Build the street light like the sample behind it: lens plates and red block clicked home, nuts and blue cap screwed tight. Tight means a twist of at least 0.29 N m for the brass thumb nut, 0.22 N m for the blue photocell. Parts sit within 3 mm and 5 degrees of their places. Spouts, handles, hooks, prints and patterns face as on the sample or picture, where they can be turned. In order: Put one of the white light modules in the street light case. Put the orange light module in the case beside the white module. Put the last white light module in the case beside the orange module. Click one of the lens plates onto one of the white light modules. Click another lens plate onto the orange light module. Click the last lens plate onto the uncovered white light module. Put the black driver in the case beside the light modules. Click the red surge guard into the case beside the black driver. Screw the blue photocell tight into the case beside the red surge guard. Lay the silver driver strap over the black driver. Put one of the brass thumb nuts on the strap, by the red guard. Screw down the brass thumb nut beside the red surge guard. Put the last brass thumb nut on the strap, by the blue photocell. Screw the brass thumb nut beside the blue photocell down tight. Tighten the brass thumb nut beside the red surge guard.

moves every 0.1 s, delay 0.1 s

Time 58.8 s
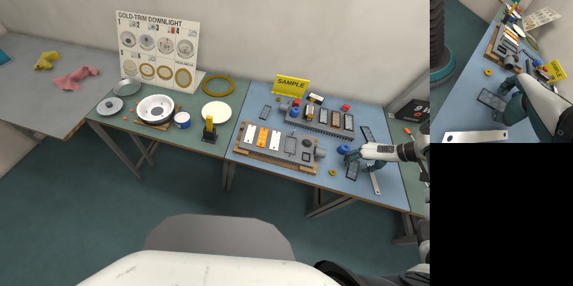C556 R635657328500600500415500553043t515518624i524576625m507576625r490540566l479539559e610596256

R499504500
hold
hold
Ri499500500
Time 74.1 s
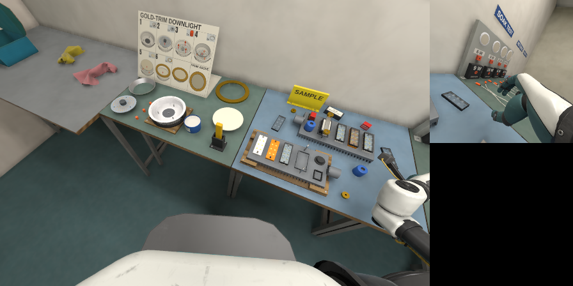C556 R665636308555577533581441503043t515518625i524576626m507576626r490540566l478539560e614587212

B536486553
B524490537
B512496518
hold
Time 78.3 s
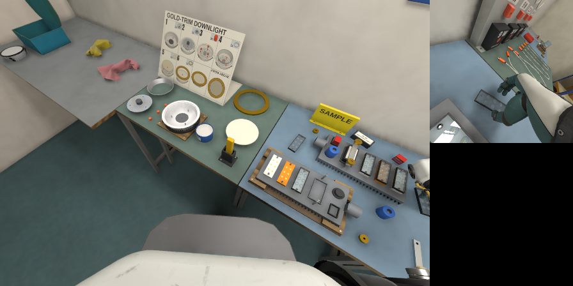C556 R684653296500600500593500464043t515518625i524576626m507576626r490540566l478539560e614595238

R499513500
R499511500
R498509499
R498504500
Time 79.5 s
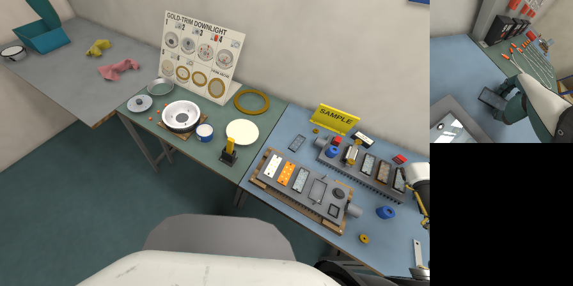C556 R684659296500600500594500465032t515521625i524568626m506569626r490540566l478539560e611599240

Rt500504499m500499499
Rt501509498i499497499m500498498r500500499l501500499
R499500499t501513497i499494498m500496498r500500497l501500497
hold
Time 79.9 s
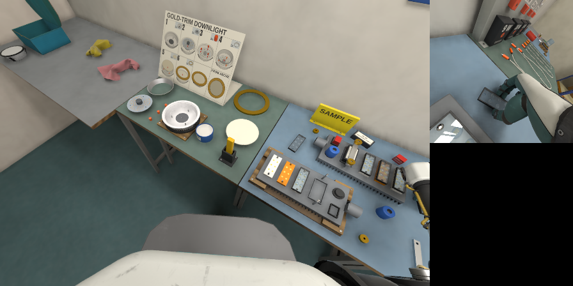C556 R685659296500600500594500465031t515521625i524567626m506567625r490540566l479539560e611599241

Rm500495499r500500497l501500497
Rr500500497l501500497
hold
Rr500500497l500500498
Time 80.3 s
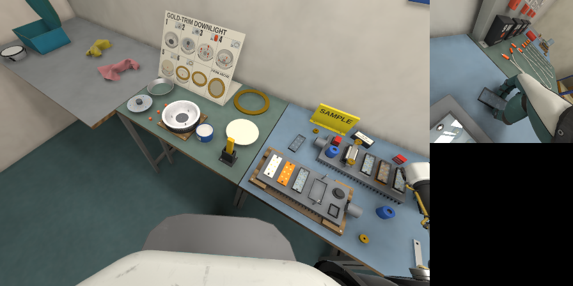C556 R685659296500600500594500465029t515522624i523566625m506567625r490540561l479539555e611599241

Rr500501497l500500498
hold
R498493499r500501498l500501498
R497482500500500500500
R490471505500497500500
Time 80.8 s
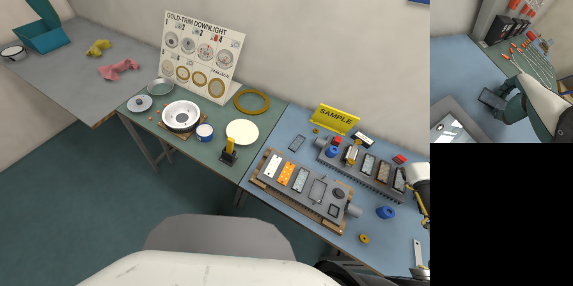C556 R684659296500600500593500464029t515522624i523566625m506567626r490541558l479540553e612598239

R480465512500492500500i500494499m500495498r499501499l500501499
R467468519500487500500
R457473524500484500500
R450480527500481500500t500512498r500501499l500501499
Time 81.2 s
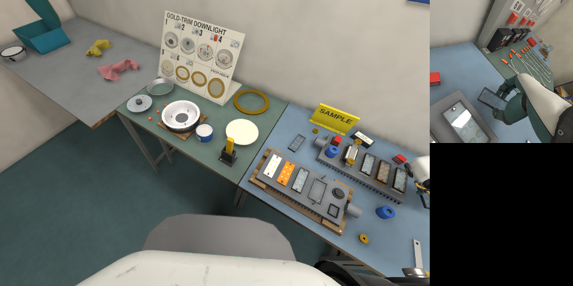C556 R678648300500600500596500473029t515522624i524566626m506567625r490541557l478541552e616591234

R448484529500479501500
R448487529500478501500
R447488529500477501500
R446490528500477500500
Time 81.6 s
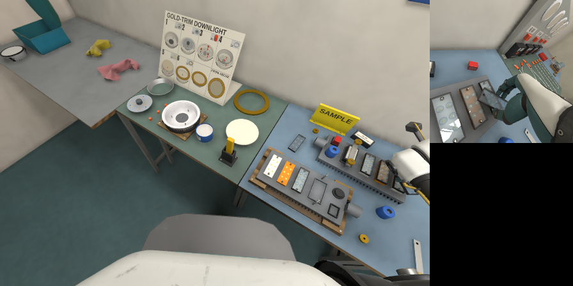C556 R659642311500600500600500500029t514522625i524566626m506567625r490542556l478542551e618588230

R446490528500476500500
R445491528500475500500
R445492527500473500500
R445494525500472501500
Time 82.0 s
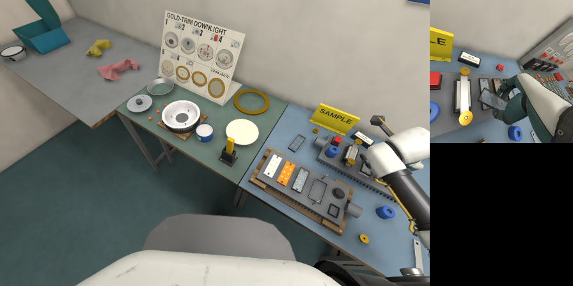C556 R635638323500600500593500536029t514522625i524566626m506567625r490542556l478542551e607604234

R444494523500470501500
R443494522501468500500
R442494520501466500500t502512498r500501500
R442495517500464500500
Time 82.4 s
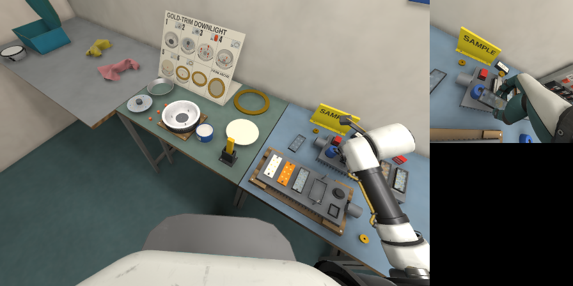C556 R614636332500600500571500570029t514522625i524566626m506567625r490542556l478542551e595616238

R442496514500462500500
R443496511500459500500
R446497506500458500500
R450498500500458500500
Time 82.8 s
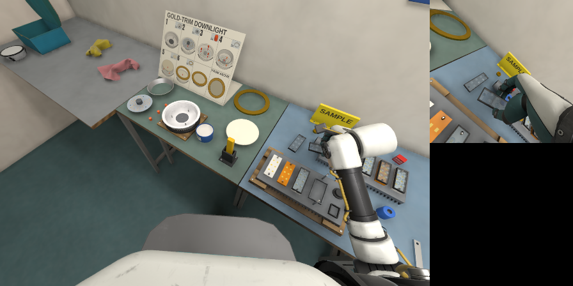C556 R594635337500600500534500594029t515522625i524566626m506567625r490543556l478542551e587622241

R455499494500458501500
R460500488499458501500
R466502483499458500500
R470505478500458500500
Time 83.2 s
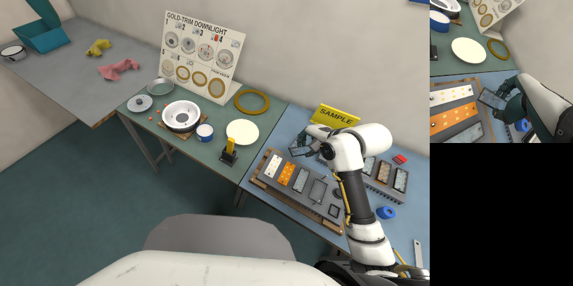C556 R577635335500600500478500597029t515522625i524566626m506567625r490543556l478542551e587622241

R475507473500458501500
R480511470499462501500
R486516472499468501500
R492519479499478500500
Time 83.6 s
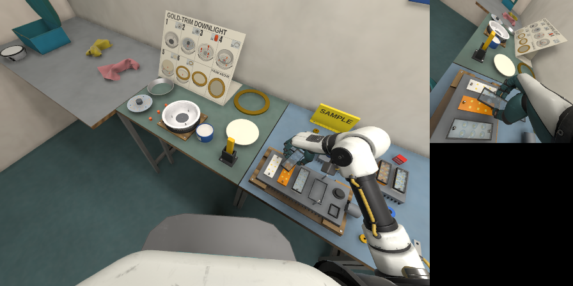C556 R567638326500600501430500571029t515522625i524566626m506567625r490543556l478542551e596615236

R496517489499489500500
R498512496
hold
hold
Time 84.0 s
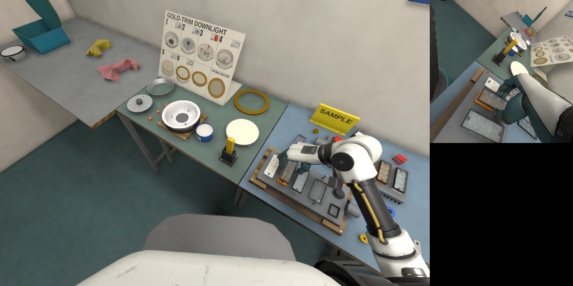C556 R564644320500600500417500556029t515522625i524566626m506567625r490543556l478542551e596615233

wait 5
R499499501
hold
hold
hold
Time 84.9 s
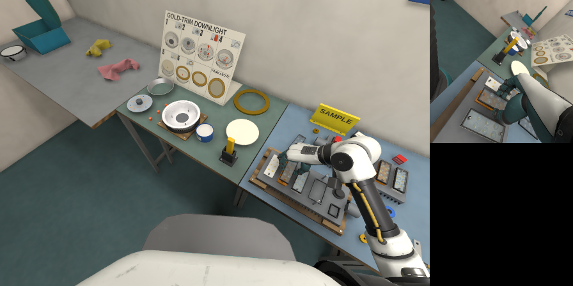C556 R565645320500600500417500556029t515522625i524566626m506567625r490543556l478542551e596615233

R498500501499500499500
R497501502498501498500
R497502502498501498500
R498503501
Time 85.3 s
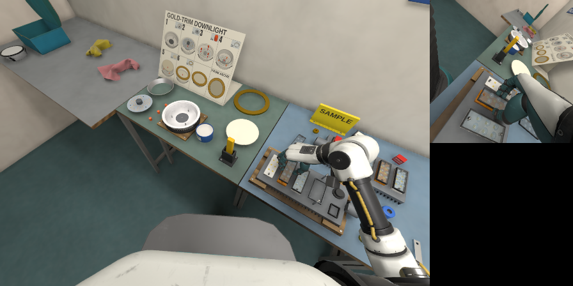C556 R564646321502600498418502557029t515522625i524566626m506567625r490543556l478542551e593618235

R499504500499500499500
R499505500
R499505500
R498504501
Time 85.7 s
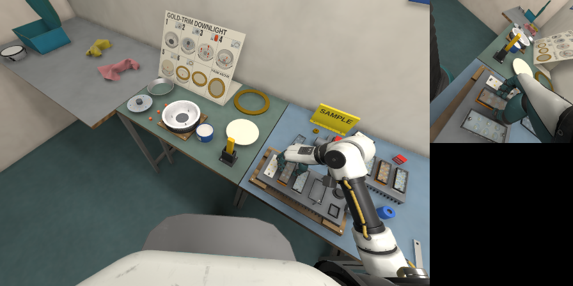C556 R564648321502600497418503557029t515522625i524566626m506567625r490543556l478542551e591620235

R498503501
hold
Rm499497499
hold
hold
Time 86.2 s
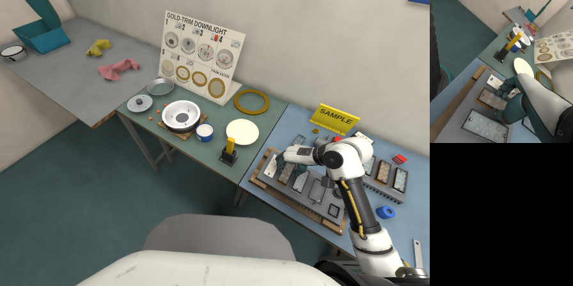C556 R564649321502600497418503557029t515522625i524566626m506566625r490543556l478542551e589621235

R499500500t502517496i499493498m500495499l500500501
R499502500t503529491i498487496m500489496r500500501l501499501
R499504501t504539484i497481493m500484493
R499507501m500483493l501500500
R499509500t504540484i497480493m499483493r500500499
R499511500l500501499
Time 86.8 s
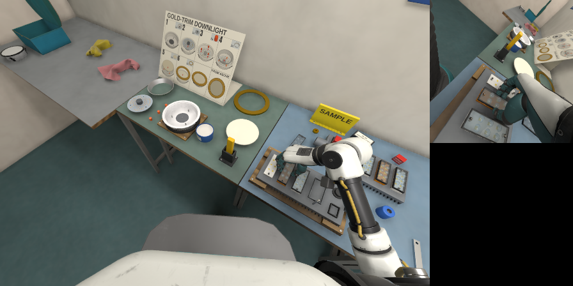C556 R564649322503600498418503557027t515523624i524565625m507566625r490543557l479541552e589621236

R499513500m499482492
R500514501
R500516500
R500518500
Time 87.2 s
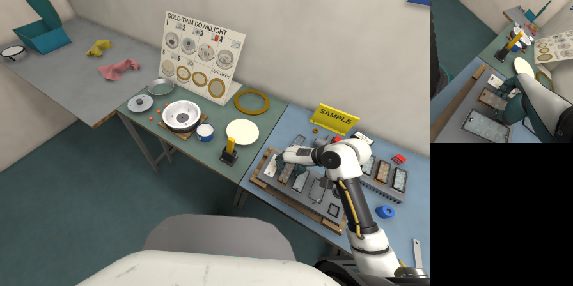C556 R565650322503600498418503557027t515521624i524564625m506564623r490543556l478542551e588622236

R500519500
R500500502499500500500
R500499501
hold
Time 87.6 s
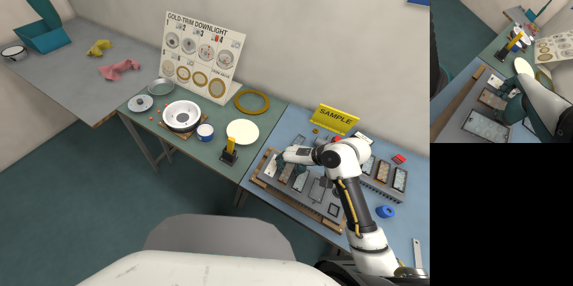C556 R565649322503600498418504557027t516522624i524564625m507564624r490543556l478542551e589621236

hold
hold
hold
R499501501
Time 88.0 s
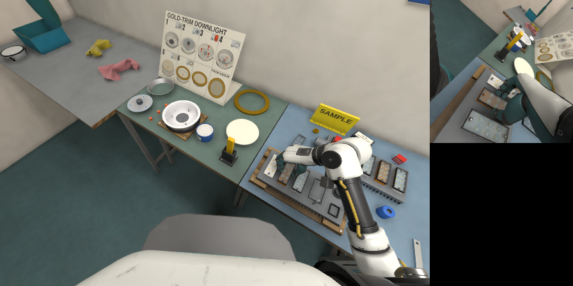C556 R564649321503600498418504557027t516522624i524564625m507564624r490543556l478542551e588621236

R500499500
hold
R499500501t503538485i497480493m499482492
Rt502532489i497482494m499484493
Rt502527492i497485495m499486495l500499501
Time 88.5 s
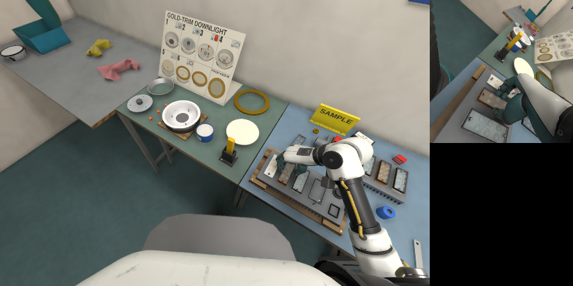C556 R564649321503600498418504557026t515524624i524565625m507565625r490543556l478542551e589621235

R499501501500500501500t501522494i497488496m499489496r500500501
Rt500516496i498491497m499492497r500499502l501499502
Rt500511498i499494498m499494498r500499503l501499503
R500499501t500508499i500495499m500496498r500499504l501499503
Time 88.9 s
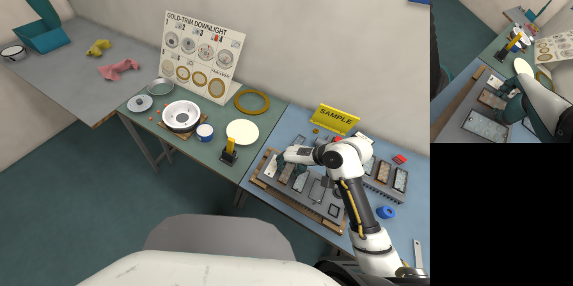C556 R564649321503600497418504557027t515522624i524565625m506565625r490542558l479541553e589621235

R500496501l500499503
R500495501m500495498r500499503
R499496500i499494498l500500502
Rt500508498i499493498m499494498
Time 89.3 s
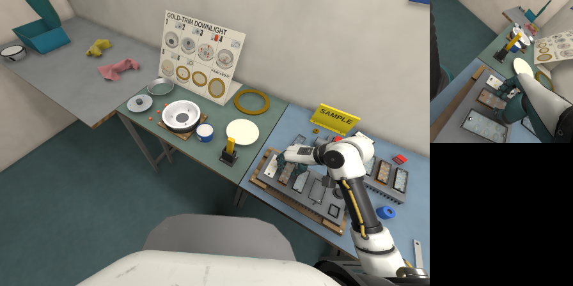C556 R564648321502600497418503557025t515524625i524564626m506564625r490541562l478540556e590620235

Rt500508498i499497499m500497499
Rt500508498
Rt500507499
hold
Rm500496499
R498500500
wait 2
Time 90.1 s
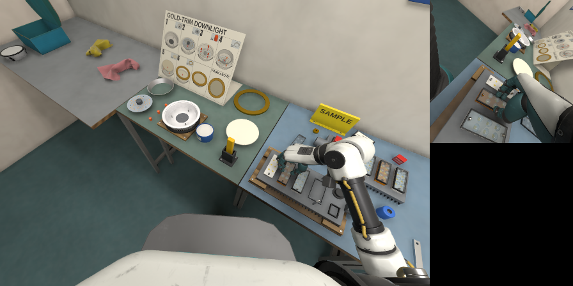C556 R564648321502600498418503557020t515527624i523561625m506564625r490541562l478540557e590620235

hold
Rt500503499m500498499
Rt500499500i500499500m500499500
Rt500498500i500502500m500502500
Rt500496500i500505500m500505500
Rt500490500i500513500m500512500r500500501l500500501
Rt501490500i500513501r500500502
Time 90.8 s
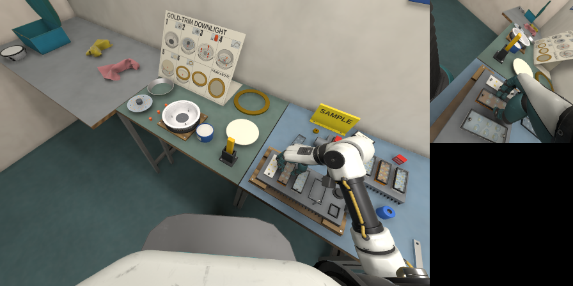C556 R564648321502600498418503557026t514524624i523564625m506566625r490541562l478540557e590620235

R499499500t501494500l500500502
Rt500499500r500500502
Rt500502500r500500502
Rl501499501
Rt500501500
hold
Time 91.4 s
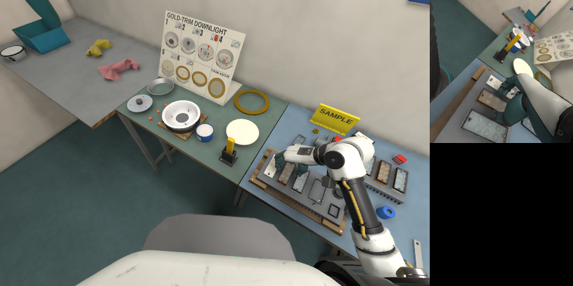C556 R564648321502600498418503557042t515518624i523575625m506575625r490540566l479539559e590620235

hold
R505494510500501500500m500501500
R512491521500502500500
R521490534501504500500
R526494542501504501500
R528497546501505501500
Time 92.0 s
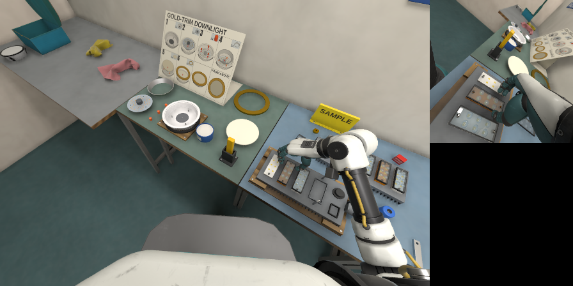C556 R569646328502600498419503559043t515518624i523576625m506576625r490540566l479539559e591619241

R528500547501505501500
R528503547501505500500
R528506545501504500500
R524510538501504499500
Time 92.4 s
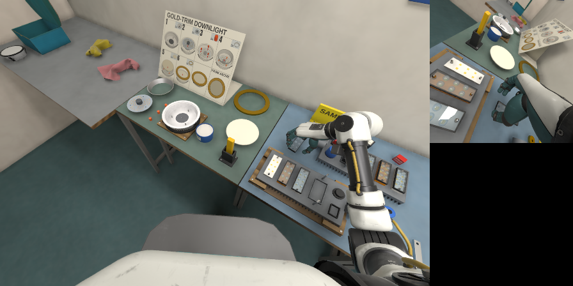C556 R580646346500600499423501564043t515518624i523576625m506576625r490540566l479539559e588617258

R519512529501503499500
R511512518501502499500
R505510508
R501505502
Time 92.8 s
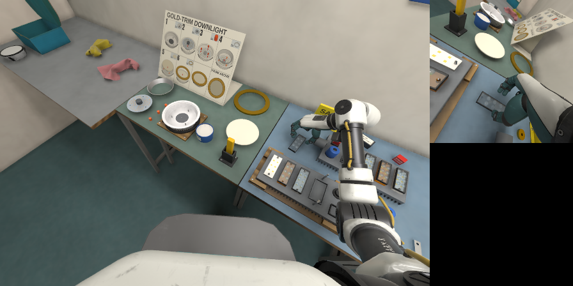C556 R588651358500600499426501567043t515518624i523576625m506576625r490540566l479539559e584614270

hold
R499498499
hold
R499499499
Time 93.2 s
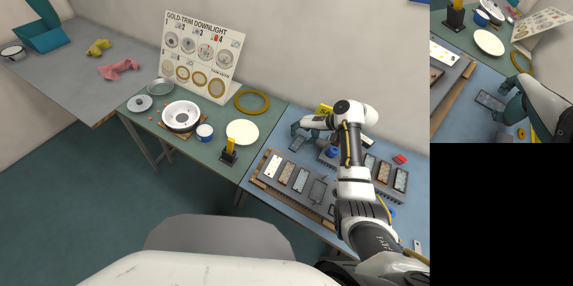C556 R588653359500600499426501567043t515518624i523576625m506576625r490540566l479539559e583614271

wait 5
R499497499
hold
hold
hold
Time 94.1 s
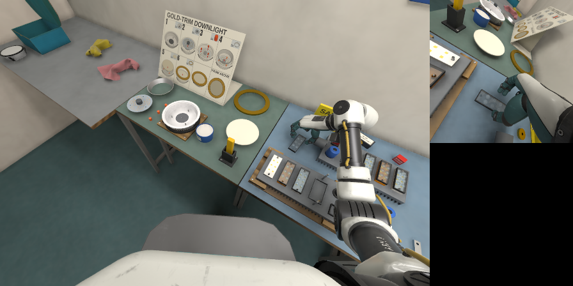C556 R588653359500600499426501567043t515518624i523576625m506576625r490540566l479539559e583614271

R499500499501501500500
R499502498501501501500
R498507498
R499510499
R498512499
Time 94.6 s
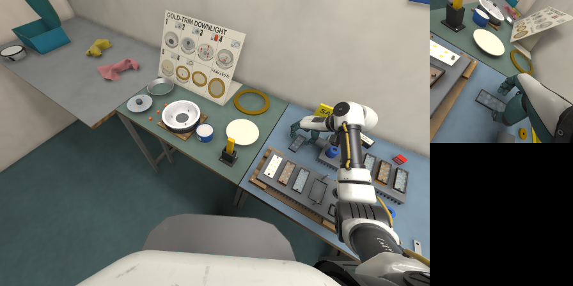C556 R588654359499600500426499568043t515518624i523576625m506576625r490540566l479539559e584615270

R499512499
R499508499
R499505499
hold
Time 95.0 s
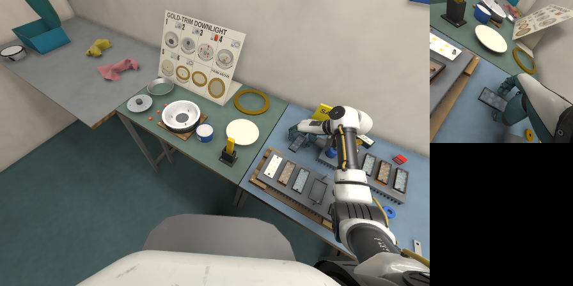C556 R588659359499600500426499568043t515518624i523576625m506576625r490540566l479539559e582616270

hold
Rt500505500i500495500m500496500
hold
Ri500495500m500496500
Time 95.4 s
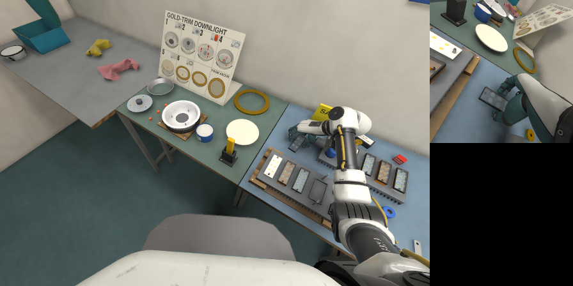C556 R588659359500600500426500568040t515519624i523574626m506574625r490540566l479539559e582616270

Rt500505500i500495500m500496500
R499499500i500495500m500496500
Rt500504500i500494500m500496501
Rt500500499i500499500m500496501
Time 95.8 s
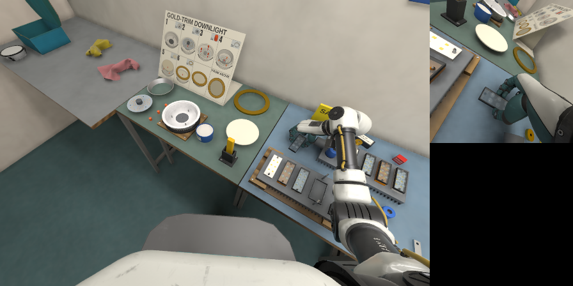C556 R588659359500600500426500568032t515522625i523568626m506569625r490540566l479539559e582616270

Rt500501500i500498500m499500500
Rt500506499i500496499m500499499
Rt501511498i500494498m500498498r500500497l500500498
Rt501512497m500496498
Rt501512498l501500497
R499499499i499494499m500496499r500500497
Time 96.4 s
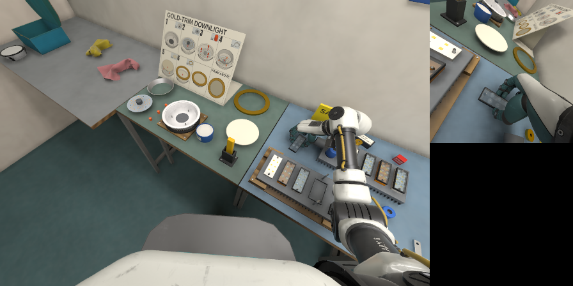C556 R588659359499600500426499568030t515523624i524567625m506568625r490540564l479539558e582616270

Rt500510498l501501497
Ri499493499r500500497
hold
R498493498r499500497l500500498
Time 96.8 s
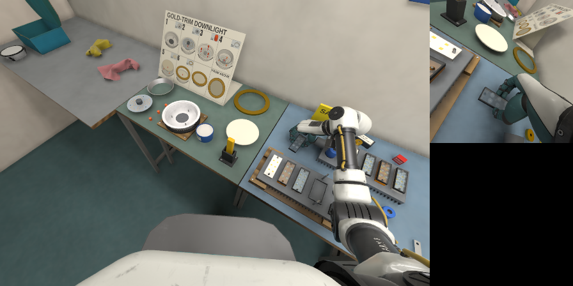C556 R588659359499600500426499568029t515523624i524567626m506568625r491540561l479540555e582616270

R496483496500499500500
R489472490501498500500
R480466481500497500500t502511498r500501498l500501498
R471469473500497500500
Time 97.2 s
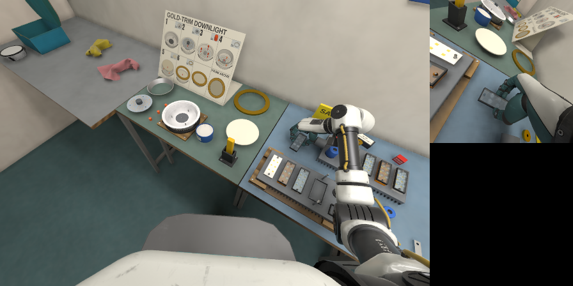C556 R587654358499600501426499567029t514523624i524567626m506568625r490540558l479540553e583616268

R466475469500496500500
R463482466500496500500
R462487465500495500500r500502499l500501499
R461491465499495500500
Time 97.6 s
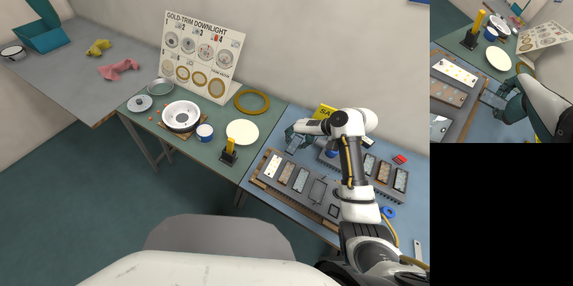C556 R575645347500600501422499563029t515523624i524567626m506568625r490541557l479541551e585619258

R461495465499495500500
R464498467499496500500
R469502471500497501500
R477504479500497501500
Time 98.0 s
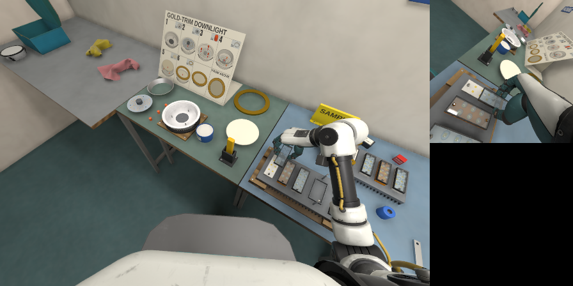C556 R561643333500600501419500558029t515523624i524567626m506568625r490543556l478542551e579625248

R485505487
R491504494
R496502498
hold
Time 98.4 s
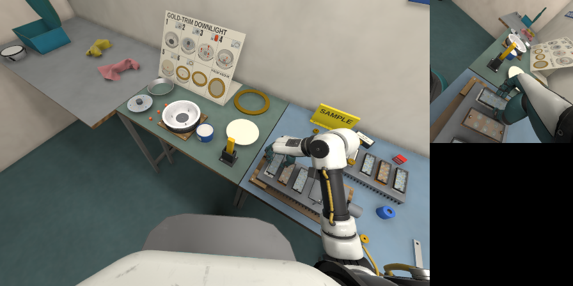C556 R554645327499600501417499556029t515523624i524567626m506568625r490543556l478542551e573628243

hold
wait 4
R499500501
hold
hold
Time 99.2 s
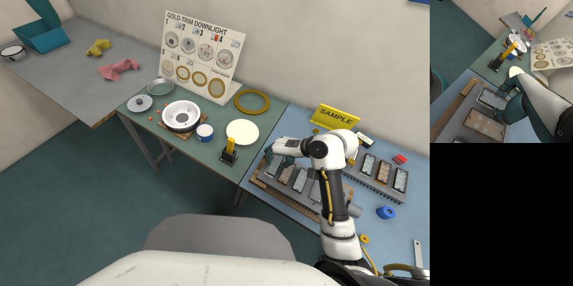C556 R554645327499600501417499556029t515523624i524567626m506568625r490543556l478542551e574628243

hold
hold
R498499501499501499500
R497500502498503498500
R497502502
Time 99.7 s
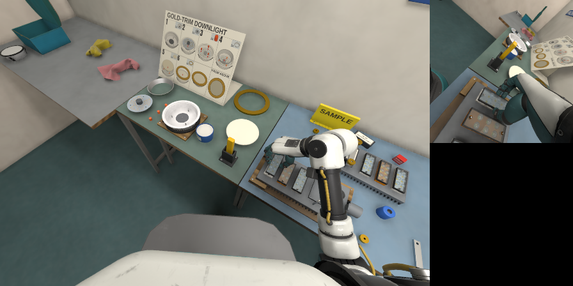C556 R554645328500600499418501557029t515523624i524567626m506568625r490543556l478542551e571629245

R498503501499501499500
R499505500
R499505500
R499505500
